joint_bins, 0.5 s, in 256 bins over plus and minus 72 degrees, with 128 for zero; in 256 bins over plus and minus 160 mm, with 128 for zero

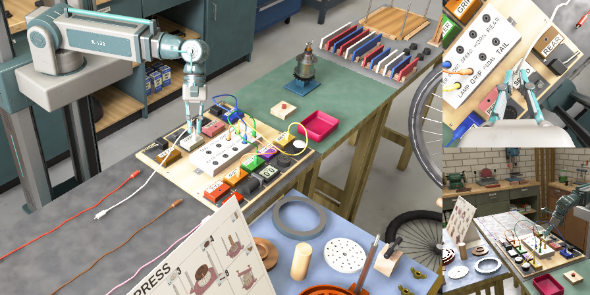R joints -23 92 9 7 -26 -83 68, 561 107 72, 32 -33 -89, -71 -71 1, 12. Torso joints 624. Camera 1369 -743 960, -49 60 -63, 75 66 5

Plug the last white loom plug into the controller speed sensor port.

127 130 128 128 128 125 128 53 128
